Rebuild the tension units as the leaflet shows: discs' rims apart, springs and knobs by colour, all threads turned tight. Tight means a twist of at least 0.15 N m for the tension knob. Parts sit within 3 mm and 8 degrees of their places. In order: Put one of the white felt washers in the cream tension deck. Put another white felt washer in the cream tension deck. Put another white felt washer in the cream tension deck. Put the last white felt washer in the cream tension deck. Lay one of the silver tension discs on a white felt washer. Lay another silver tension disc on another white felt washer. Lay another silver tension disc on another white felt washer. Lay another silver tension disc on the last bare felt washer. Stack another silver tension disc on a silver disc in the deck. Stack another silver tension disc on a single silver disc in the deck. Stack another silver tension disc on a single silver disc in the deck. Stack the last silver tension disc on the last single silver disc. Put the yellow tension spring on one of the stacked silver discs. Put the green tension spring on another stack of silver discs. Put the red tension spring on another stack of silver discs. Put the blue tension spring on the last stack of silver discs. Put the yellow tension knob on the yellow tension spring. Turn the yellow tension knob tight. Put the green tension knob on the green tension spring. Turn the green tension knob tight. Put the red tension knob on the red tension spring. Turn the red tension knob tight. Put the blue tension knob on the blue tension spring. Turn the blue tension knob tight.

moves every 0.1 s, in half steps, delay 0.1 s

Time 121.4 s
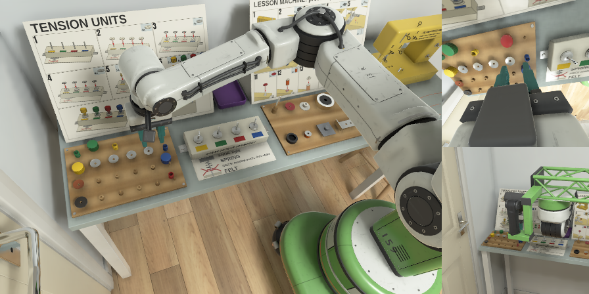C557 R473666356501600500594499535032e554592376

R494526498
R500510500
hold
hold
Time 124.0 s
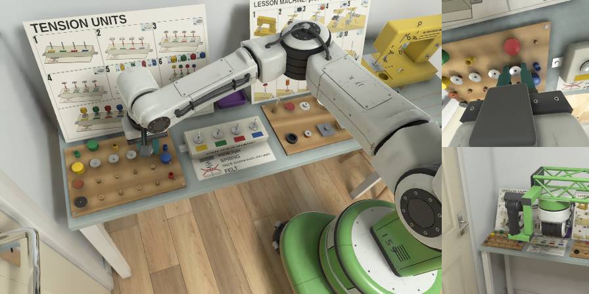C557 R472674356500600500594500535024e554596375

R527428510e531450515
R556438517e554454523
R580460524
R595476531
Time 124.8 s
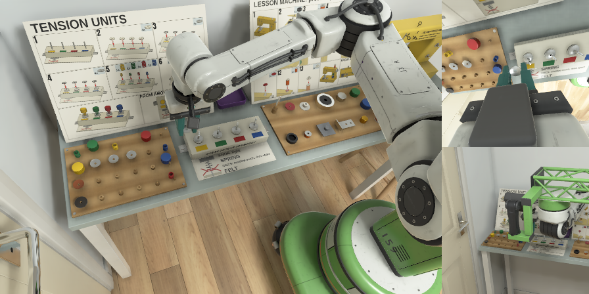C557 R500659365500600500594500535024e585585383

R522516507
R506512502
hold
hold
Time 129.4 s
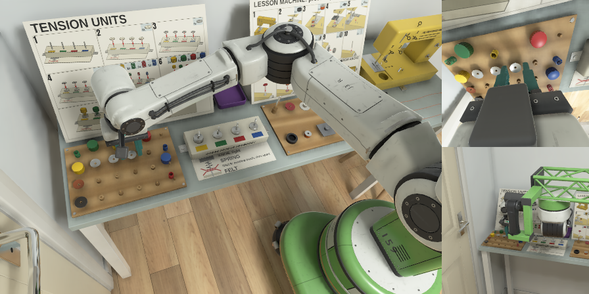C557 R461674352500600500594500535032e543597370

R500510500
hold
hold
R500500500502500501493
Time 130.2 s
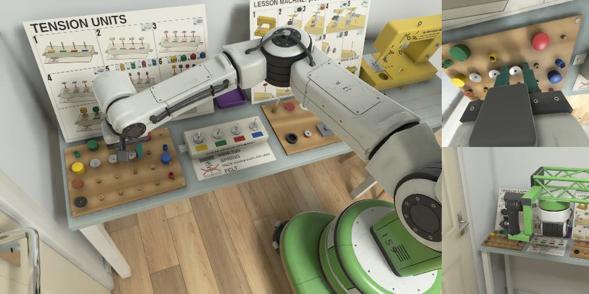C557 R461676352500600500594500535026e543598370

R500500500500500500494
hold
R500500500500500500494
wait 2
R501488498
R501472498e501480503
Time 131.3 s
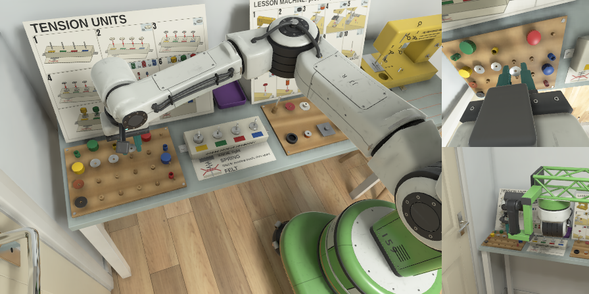C557 R464664353500600500594500535024e548590373

R580474528e577478536
R590488530e590490535
R595494531e593494530
R595498531e595492524
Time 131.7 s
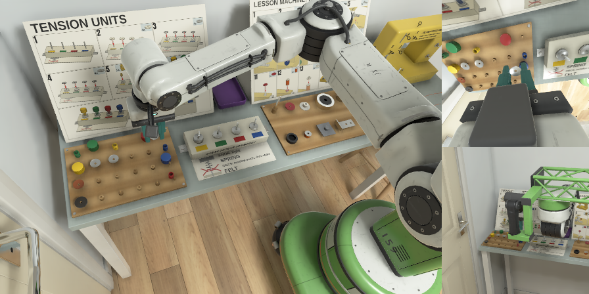C557 R481659359500600500594500535024e567587380

R593496532e592486517
R593496532
R593496530
R588496529
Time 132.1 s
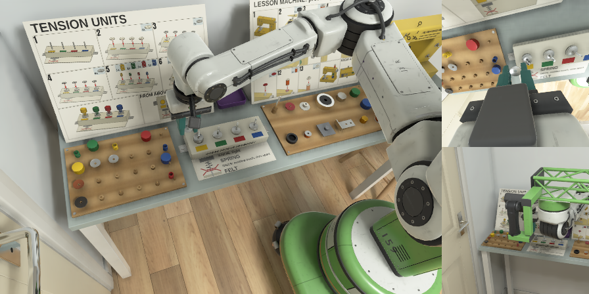C557 R502658366500600500594500535024e588585383

R575502525e573492498
R557508518e557492497
R536514511
R516518505
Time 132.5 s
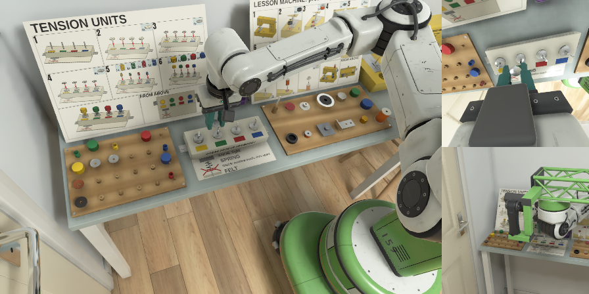C557 R516659371500600500594500535024e601584382

R503512502
R502502501
hold
hold
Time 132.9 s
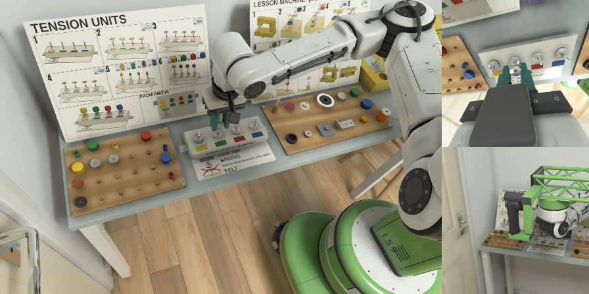C557 R517661371500600500594500535024e601585382

hold
R500506500
R499516502
R500522500
R500522500
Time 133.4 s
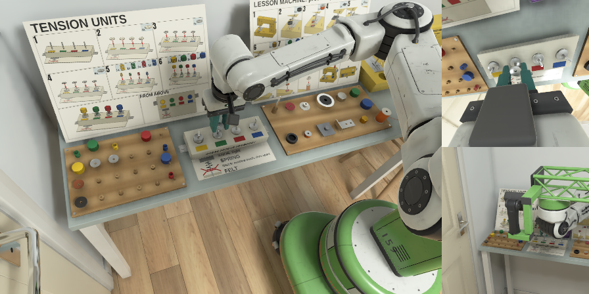C557 R517664371500600500594500535024e601587382

R500524500
R500524500
R501520498
R500514500500500500510
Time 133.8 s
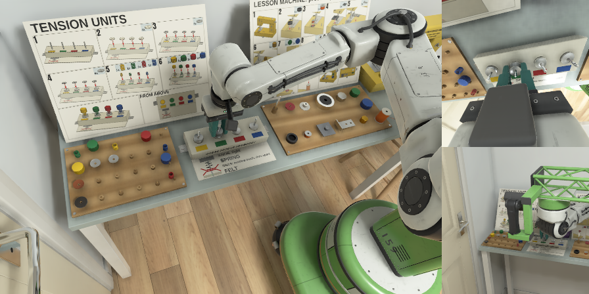C557 R517669371500600500594500535024e600590382

R502508501500500500508
hold
R500500500
hold
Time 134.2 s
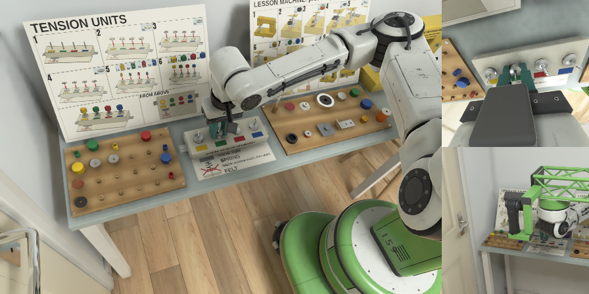C557 R517670371500600500594500535029e600591382

hold
hold
hold
R500484500
R500468500
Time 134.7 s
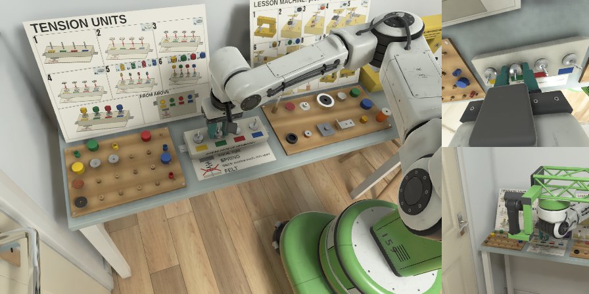C557 R517669371500600500594500535032e600591382

R494454498
R483448493
R459462485e457472503
R434482476
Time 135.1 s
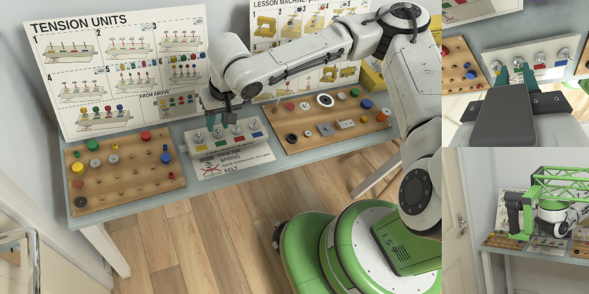C557 R513660370500600500594500535032e597585383

R414496470
R405500466
R400502466e398510491
R400502466e398504484
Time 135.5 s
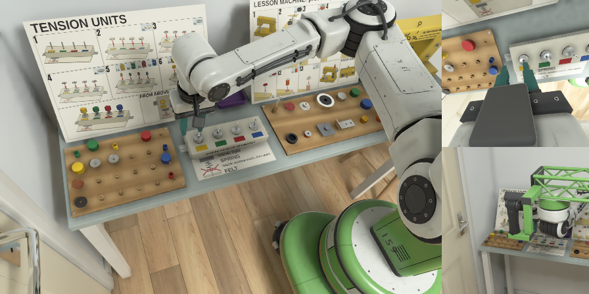C557 R493660363500600500594500535032e576586382

R400502466e399504479
R400500466e402508471
R400502466e403512465
R403504465e406508460
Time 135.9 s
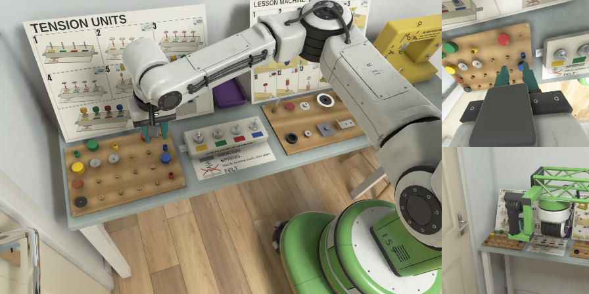C557 R472660356501600500594499535032e554588376

R403510465
R410520470
R432536477
R457546486
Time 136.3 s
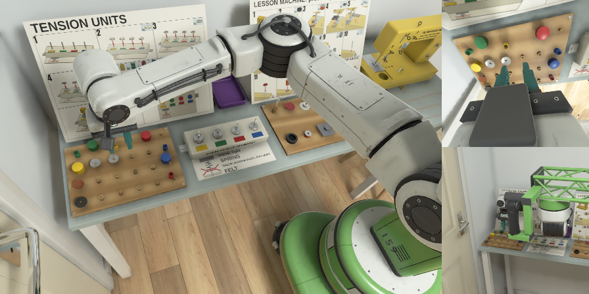C557 R453665349501600500594499535032e536592366

R480542494
R494528498
R501514503
R500504500
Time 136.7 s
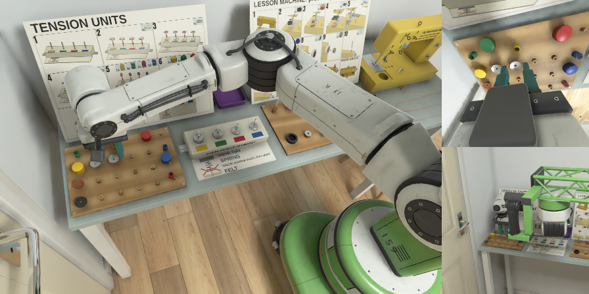C557 R451671348500600500594500535032e534597363

hold
hold
hold
R500510500e498498499
R500518500
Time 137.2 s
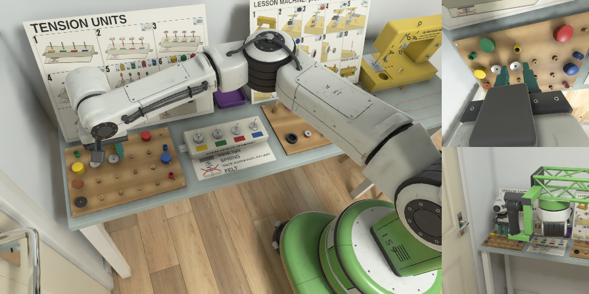C557 R450672348500600500594500535032e534597363

R501520498
R503516499
R500510500
R500504500
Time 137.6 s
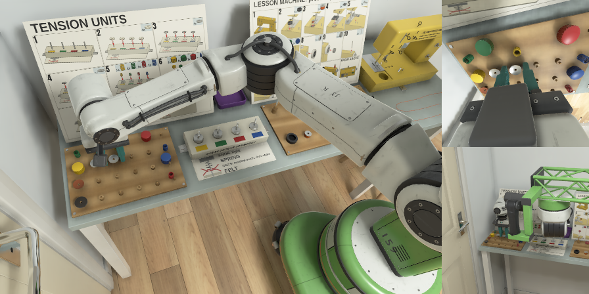C557 R451676348500600500594500535032e533598363

hold
R500498500500500500493
R500498500
hold
hold
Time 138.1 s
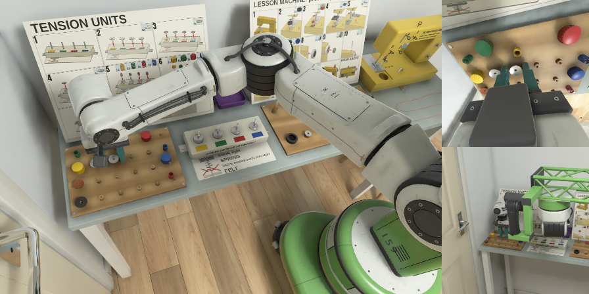C557 R451676348500600500594500535032e533599363

hold
R500500500500500500494
hold
R500500500500500500494
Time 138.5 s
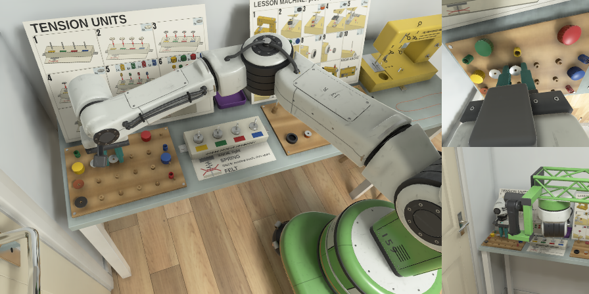C557 R451676348500600500594500535024e533599363

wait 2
R500486500
R502468501
R509444504
R522432507e525456521
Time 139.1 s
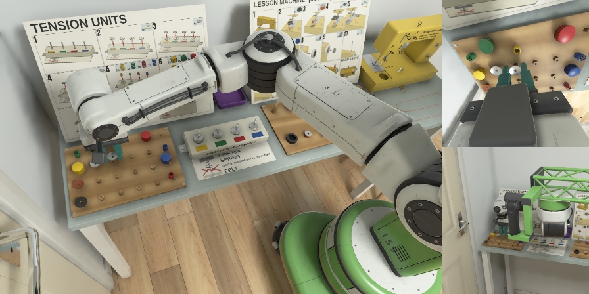C557 R451669348500600500594500535024e535595364

R545438515e543456533
R568458523e564472542
R586478530e579482547
R592490531e587484545
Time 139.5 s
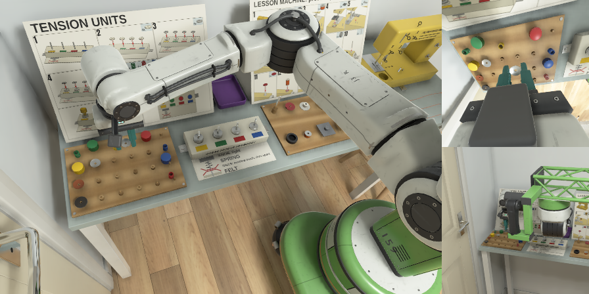C557 R464659353500600500594500535024e548588373

R598498533
R597494535
R597498535
R595498534e597492523
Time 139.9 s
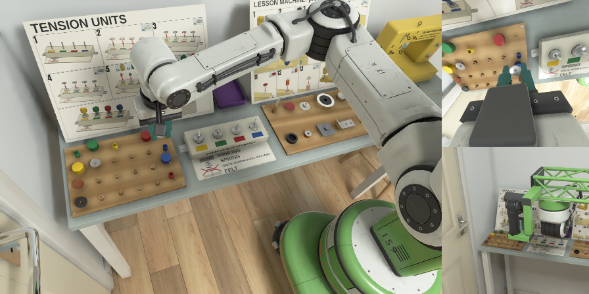C557 R485659360500600500594500535024e568587380

R597498535e599484517
R598498533e596484510
R596498532
R595494534
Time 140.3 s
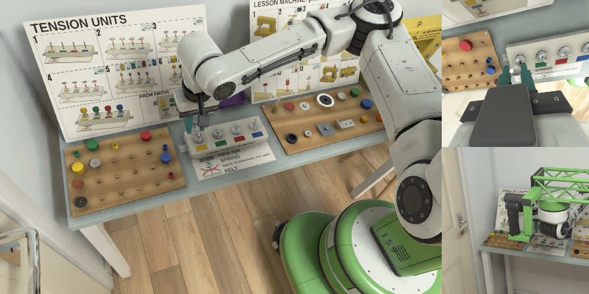C557 R506658368500600500594500535024e590584383

R595496534
R592498531e596488489
R578504527e578490487
R562510522e561498487
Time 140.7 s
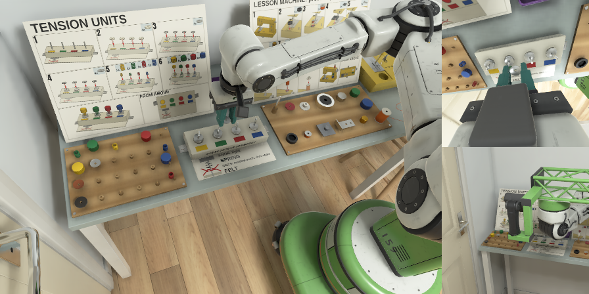C557 R525658374500600500594500535024e610583381

R539514514
R517514507
R504512501
hold
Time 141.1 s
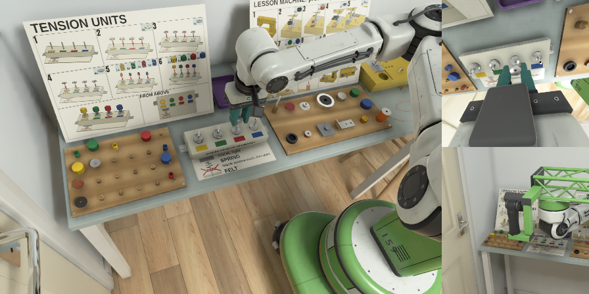C557 R530661376500600500594500535024e615584380

hold
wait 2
R500506500
R500516500
R500522500
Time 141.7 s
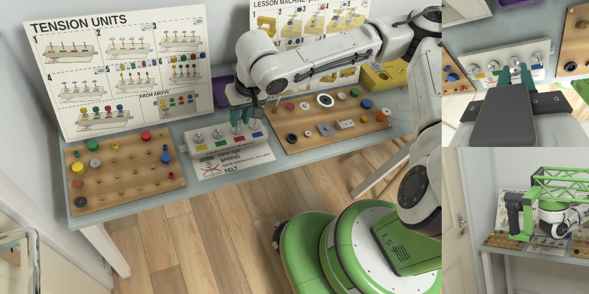C557 R531663376500600500594500535024e615585380

R500524500
R500524500
R500524500
R500520500
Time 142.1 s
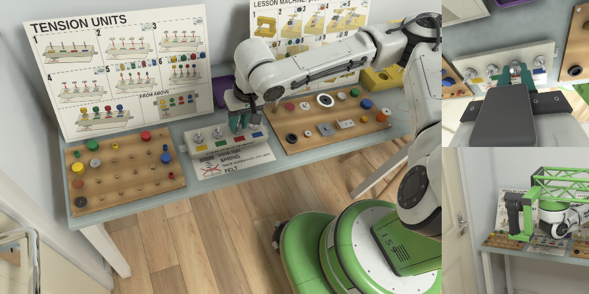C557 R531668376500600500594500535024e614589380

R500516500500500500510
R500508500500500500508
hold
R500500500
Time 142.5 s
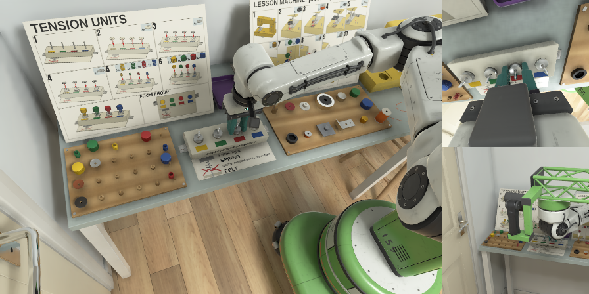C557 R530670376500600500594500535034e614591380

hold
hold
hold
hold
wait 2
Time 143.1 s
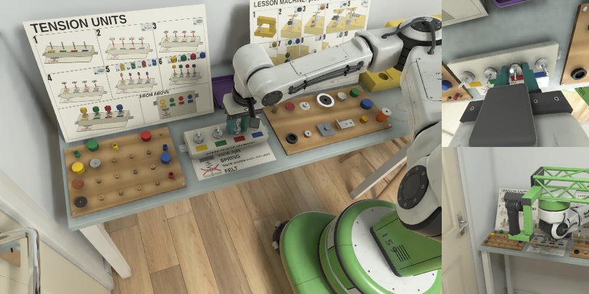C557 R530670376500600500594500535032e614591380

hold
R500484500
R498468499
R495452497500502500500
R483446493500504500500e486462503
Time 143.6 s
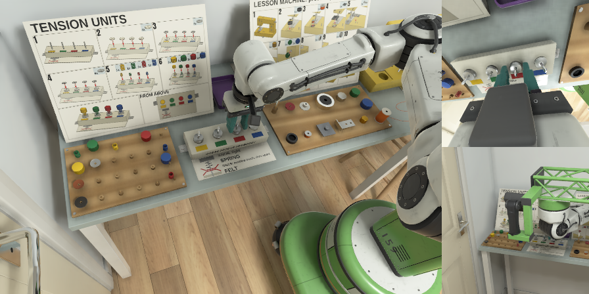C557 R530666376500600500594500535032e614587380

R458460484500510500500e456472509
R430482476500518500500e431494514
R412496471500522500500e409510515
R403502465500524500500e400512511
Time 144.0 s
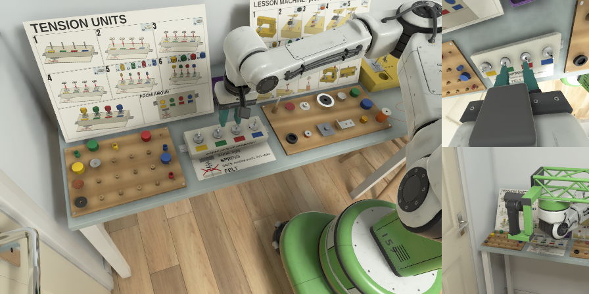C557 R519659372500600500597500525032e601585382

R399502465500524500500e394510505
R399502465500526500500e396510499
R399502465500526500500e396512494
R400500463500524500500e399508486
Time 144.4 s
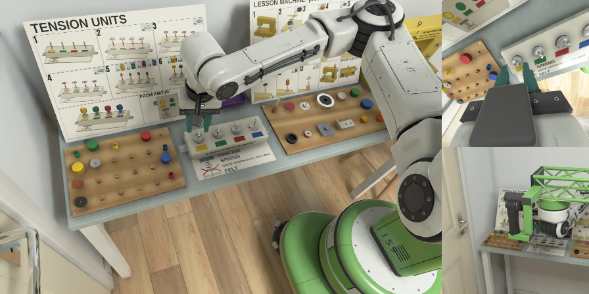C557 R497660365501600500600499507032e577587382

R399502465501524503500e399510479
R399500465501526503500e400508473
R400500466500526500500
R399502465500524500500
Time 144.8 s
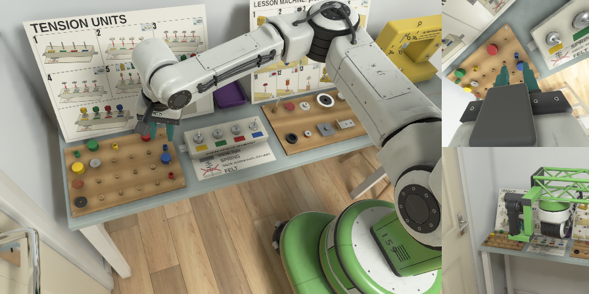C557 R475660357501600500599499488032e555589376

R399502465502524501500
R399502465502524501500e406506446
R402508467501524503500e411506442
R408518469501524503500e415514437
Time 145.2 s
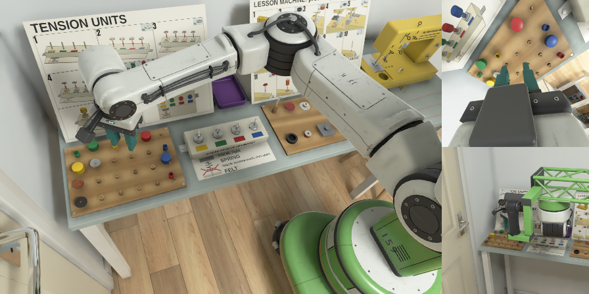C557 R454661349501600500595499470032e535591365

R430536476502518501500
R455546485502510501500
R479542496
R493530500501502503500
